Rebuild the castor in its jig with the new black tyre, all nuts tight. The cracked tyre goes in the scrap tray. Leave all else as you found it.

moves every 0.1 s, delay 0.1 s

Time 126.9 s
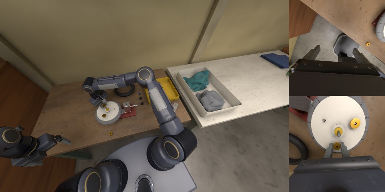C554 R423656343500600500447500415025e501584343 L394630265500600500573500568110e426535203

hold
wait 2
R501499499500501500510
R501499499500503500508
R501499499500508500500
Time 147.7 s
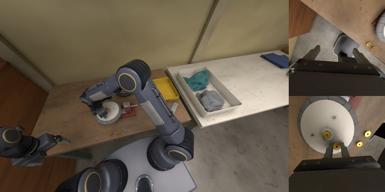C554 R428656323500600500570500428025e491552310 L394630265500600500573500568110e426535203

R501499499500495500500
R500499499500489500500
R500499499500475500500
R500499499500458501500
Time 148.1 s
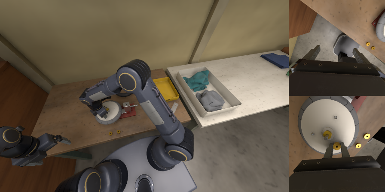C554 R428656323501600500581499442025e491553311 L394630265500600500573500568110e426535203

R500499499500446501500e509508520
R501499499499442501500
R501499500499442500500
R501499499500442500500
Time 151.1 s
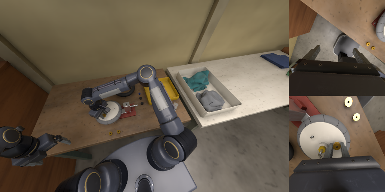C554 R428656323500600500466500406025e502581342 L394630265500600500573500568110e426535203

R501499499500508500500
R501499499500516500500
R501499499500532500500e499496498
R502500500500548500500
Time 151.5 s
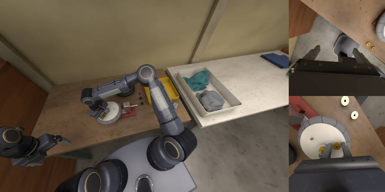C554 R428656323500600500454500411035e502580342 L394630265500600500573500568110e426535203

R502500500500556500500
R501499499500557500500e498489493
R501499499500557500500
R501499500500558500500
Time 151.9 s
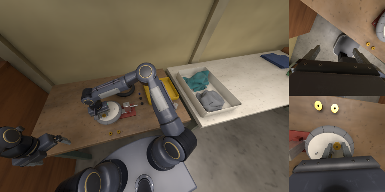C554 R428656323500600500403500477033e501575339 L394630265500600500573500568110e426535203

R501498499500557500500
R501499500500556500500e497488491
R501499500500558500500
R501500500500558499500e496490491
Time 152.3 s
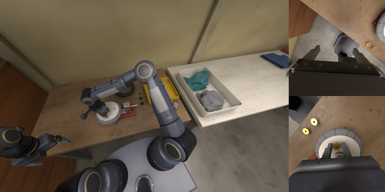C554 R428656323500600500412500547033e500570336 L394630265500600500573500568110e426535203

R501499499500557500500
R502499499500558500500
R502499499500557500500
R501499500500558500500e495490488
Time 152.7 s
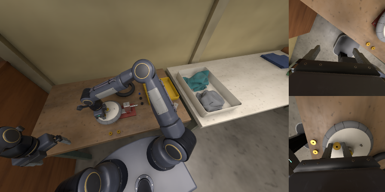C554 R428656323500600500476500597033e499565331 L394630265500600500573500568110e426535203

R501499500500558500500
R501499500500557500500
R501499499500557500500
R501499499500557500500
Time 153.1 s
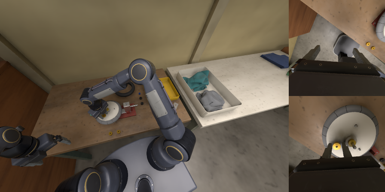C554 R428656323500600500557500582033e497560325 L394630265500600500573500568110e426535203

R501499500500557500500e495491487
R501500500500557500500
R501500500500557500500
R501499499500558500500
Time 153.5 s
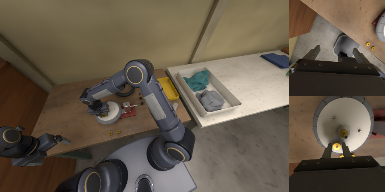C554 R428656323500600500600500503033e493555317 L394630265500600500573500568110e426535203

R501498499500557500500
R501499499500554500500e494494485
R501499500501535500500
hold
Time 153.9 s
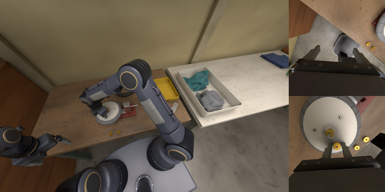C554 R428656323500600500573500431033e491552311 L394630265500600500573500568110e426535203

R502499499500502500500
hold
hold
hold
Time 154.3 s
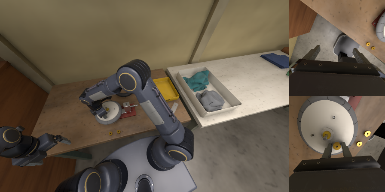C554 R428656323500600500569500428033e491552311 L394630265500600500573500568110e426535203

R501500500500499501467
R501500500500497501500
R501499500500491500500
R501499500500484500500
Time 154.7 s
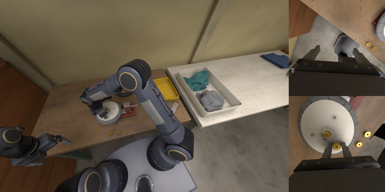C554 R428656323500600500574500432025e491552311 L394630265500600500573500568110e426535203

R501499499500468500500
R501499499500452500500
R501499499500444500500
R501499500500443501500e508510519
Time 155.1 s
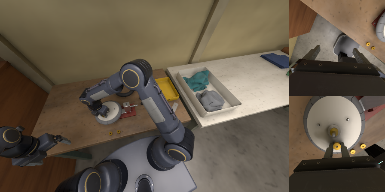C554 R428656323500600500599500487024e493555316 L394630265500600500573500568110e426535203

R501499500500443501500
R501499499500443500500
R501500499500442500500
R501499499500443500500e506512518
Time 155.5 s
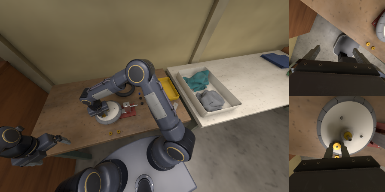C554 R428656323500600500576499565024e496558323 L394630265500600500573500568110e426535203

R501499499499443500500
R501499500499443500500
R501499499500443500500
R501500499500442500500
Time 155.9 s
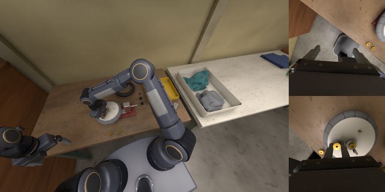C554 R428656323500600500504500600024e498563329 L394630265500600500573500568110e426535203

R501499500500442500500
R501499500499443500500e505515514
R501499500500442500500
R501500499500442501500
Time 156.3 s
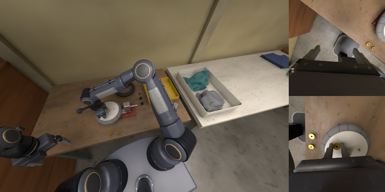C554 R428656323500600500427500569024e500569335 L394630265500600500573500568110e426535203

R501500499500443501500
R501499500500442500500e503515511
R501499500500442500500
R501499500500444500500
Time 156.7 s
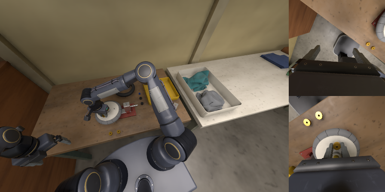C554 R428656323500600500400500502024e501573338 L394630265500600500573500568110e426535203

R501500499500443500500
R501500499500442500500e502515508
R501499500500443500500
R501499500499447500500
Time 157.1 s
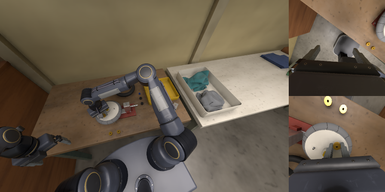C554 R428656323500600500431500427024e502578341 L394630265500600500573500568110e426534203

R501499500500466500500
R501500499500486500500
hold
hold
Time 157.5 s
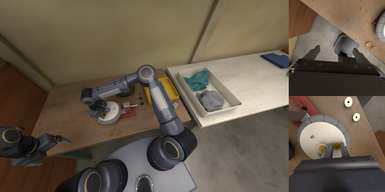C554 R428656323500600500466500406024e502581342 L394630265500600500573500568110e426535203

hold
R502499500500501500510
R501499500500503500509
R501499500500509500500
R501499499500517500500
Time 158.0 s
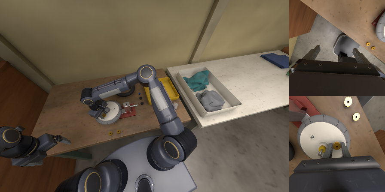C554 R428656323500600500463500407034e502581342 L394630265500600500573500568110e426535203

R501499499500533500500e500496498
R501500499500548500500
R501500500500555500500
R501499499500557500500e499488494
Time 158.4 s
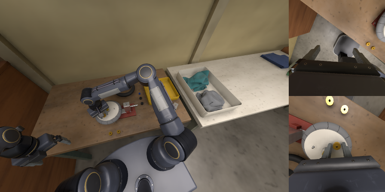C554 R428656323500600500415500448033e501577340 L394630265500600500573500568110e426535203

R502499499500557500500
R501499500501557500500
R501499500501557500500e498488491
R501499499500558500500
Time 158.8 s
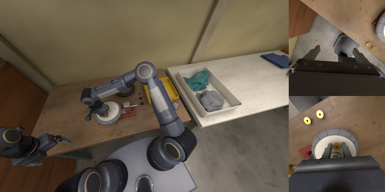C554 R428656323500600500404500528033e501572337 L394630265500600500573500568110e426535203

R502499499500558500500
R501499500500557500500
R501499500500557500500e497489491
R501499500500558500500
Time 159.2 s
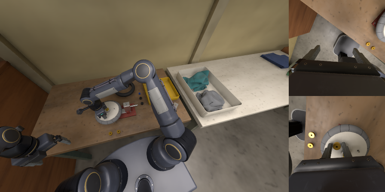C554 R428656323500600500457500590033e499566333 L394630265500600500573500568110e426535203

R501499499500557500500
R501499499500556500500
R501499499500558500500e496490488
R501499500501558500500
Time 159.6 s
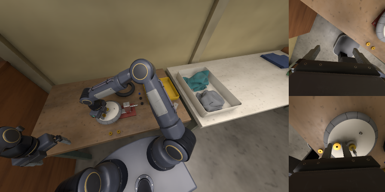C554 R428656323500600500538500593033e497561327 L394630265500600500573500568110e426535203

R501499500500558500500
R501499499500558500500
R501499499500558500500e495490486
R501499499500558500500
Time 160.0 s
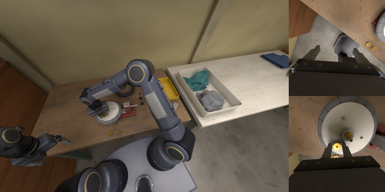C554 R428656323500600500594500534033e495557321 L394630265500600500573500568110e426535203

R502500500500558500500
R501499500501558500500
R501499499501556500500
R501499499500552501500e495494486
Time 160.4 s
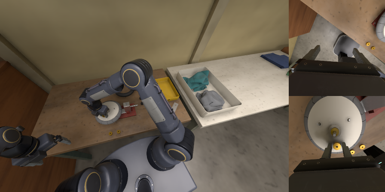C554 R428656323500600500592500462033e493554315 L394630265500600500573500568110e426535203

R501499500500534501500
R501499500500514500500
hold
hold
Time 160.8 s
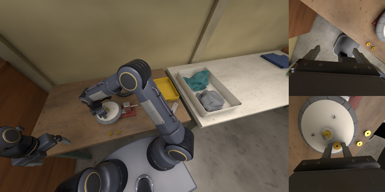C554 R428656323500600500569500428033e491552311 L394630265500600500573500568110e426535203

hold
R502499500500498500467
R501499500500496500500
R501500500500492500500
R501500499500484500500
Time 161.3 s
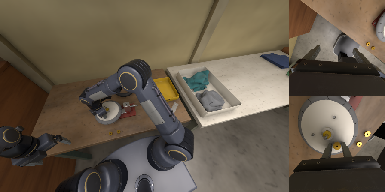C554 R428656323500600500572500430025e491553312 L394630265500600500573500568110e426535203

R501500500500467500500
R502500500500452500500
R502500500500445501500e508508519
R501500500500442501500
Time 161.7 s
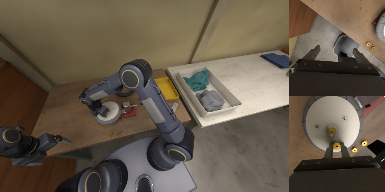C554 R428656323500600500594500466024e492554315 L394630265500600500573500568110e426535203

R501500500500442500500
R501500500500444500500
R501500500500443500500e506512518
R501500500500443500500
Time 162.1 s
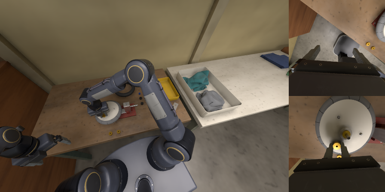C554 R428656323500600500588500548024e495558322 L394630265500600500573500568110e426535203

R501500500500442500500
R501500500500443500500
R501500500500442501500
R501500499500443501500e505514514
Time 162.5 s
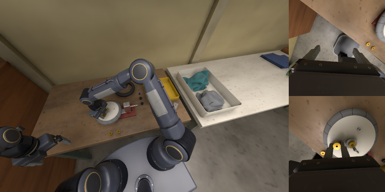C554 R428656323500600500513500599024e498564330 L394630265500600500573500568110e426535203

R500500499500443500500
R500500499500442500500
R501499499499443500500
R501499499499442501500e505515513
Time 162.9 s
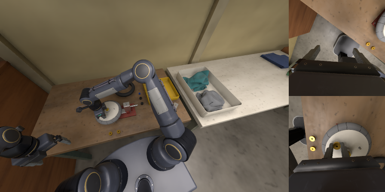C554 R428656323501600500435500576024e500569334 L394630265500600500573500568110e426535203

R501500499500442501500
R501500499500442501500
R501500499500442500500
R501500499499443500500e502515509
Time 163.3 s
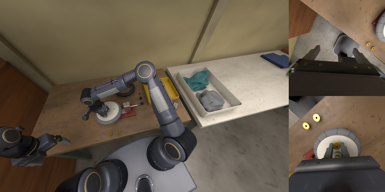C554 R428656323500600501400500502024e501574338 L394630265500600500573500568110e426535203

R501500499499443500500
R501500499499442500500
R501500499500442500500e502514508
R501500499500447501500
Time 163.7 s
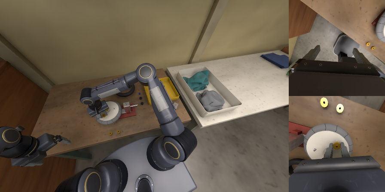C554 R428655323501600500431501428024e502579341 L394630265500600500573500568110e426535203

R501500499499465501500
R501500499499486500500
hold
hold
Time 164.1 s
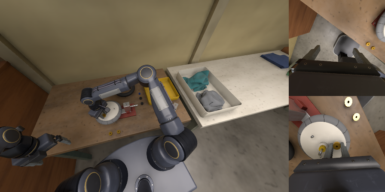C554 R428656323500600500466500406024e502581342 L394630265500600500573500568110e426535203

hold
R501500499500502500510
R501500499500504500509
R501500499499509501500
R501500500499516501500
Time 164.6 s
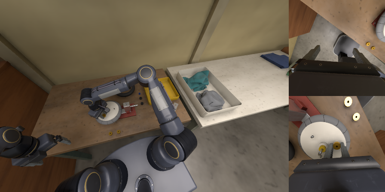C554 R428656323500600501464501407024e502581342 L394630265500600500573500568110e426535203

R501500499499533500500
R501499499500548500500e499492496
R501499500500556500500
R501499500500558500500
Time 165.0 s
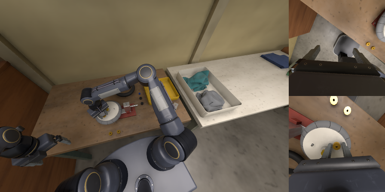C554 R428656323500600500428500431033e502579341 L394630265500600500573500568110e426535203

R501498500500558500500e498488493
R501499499500557500500
R501499499500557500500
R501499499500558500500e498488491
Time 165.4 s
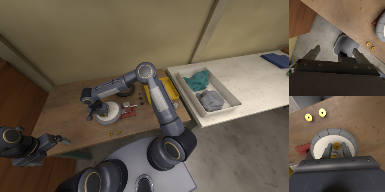C554 R428656323500600500400500507033e501574338 L394630265500600500573500568110e426535203

R502499500500557500500
R502500500500558500500
R501499499501557500500
R501499499500557500500e496489490
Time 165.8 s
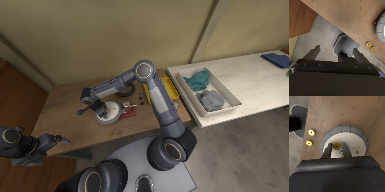C554 R428656323500600500448500586033e499566332 L394630265500600500573500568110e426535203

R501499500500557500500
R501499500500557500500
R501499499500557500500
R501499499500557500500e496490488
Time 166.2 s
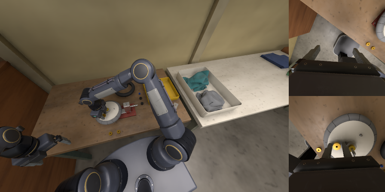C554 R428656323500600500529500596033e497561327 L394630265500600500573500568110e426535203

R501499499500556500500
R501499500500558500500
R501499500500558500500
R502499499500557500500
